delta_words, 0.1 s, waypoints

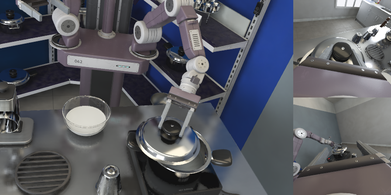R -250 513 1055, 77 7 -63, -63 -3 -77, 110. L 214 741 776, -30 56 -77, -93 0 37, 66. Camera 983, 11 62 78, 99 -17 0

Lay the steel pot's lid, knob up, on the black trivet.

R right 0 tipaway 0 L left 53 down 2 near 7 ccw 1 close 10
